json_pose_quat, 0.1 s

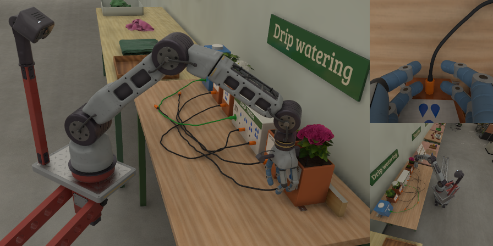R 484 -651 58, 6 -5 -100, 65 76 0, 29, tips 18 -22 146, 18 22 146, -18 22 147, -18 -22 146. Base. Camera -491 -859 777, 76 45 -47, 52 -85 4
{"arm": {"position": [0.484, -0.651, 0.058], "rotation": [0.035, 0.346, 0.937, -0.011], "gripper": 0.029, "thumb": [0.018, -0.022, 0.146], "index": [0.018, 0.022, 0.146], "middle": [-0.018, 0.022, 0.147], "ring": [-0.018, -0.022, 0.146]}, "base": [0.000, 0.000, 0.000]}

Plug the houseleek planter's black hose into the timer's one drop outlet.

{"arm": {"position": [0.491, -0.630, 0.078], "rotation": [0.035, 0.344, 0.938, -0.009], "thumb": [0.019, -0.023, 0.147], "ring": [-0.018, -0.022, 0.147]}}
